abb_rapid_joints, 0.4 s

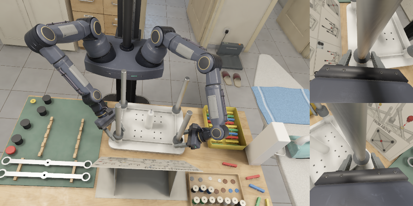R joints 12 61 24 104 11 -7 -74, 542 3 83, 43 57 -70, 80 -60 0, 60. L joints 31 67 9 49 9 84 -129, 555 305 83, -15 -69 -71, -98 21 0, 60. Torso joints 581. Base. Camera 1086 65 1061, -61 10 -79, 0 99 13
T_ROB_R: MoveAbsJ [12.3,60.6,23.7,103.6,10.7,-7.4,-73.7], vmax, fine, tool0;
T_ROB_R: g_MoveTo 59.7;
T_ROB_L: MoveAbsJ [31.0,66.5,9.3,48.8,8.8,83.8,-128.8], vmax, fine, tool0;
T_ROB_L: g_MoveTo 60.2;
Set_torso [581.1];
Set_base [0.0,0.0,0.0];

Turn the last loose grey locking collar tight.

T_ROB_R: MoveAbsJ [15.6,67.5,28.0,80.0,-1.3,38.4,-94.4], vmax, fine, tool0;
T_ROB_L: MoveAbsJ [39.5,52.1,12.8,81.2,25.7,44.7,-116.7], vmax, fine, tool0;
Set_base [0.2,-0.1,0.0];
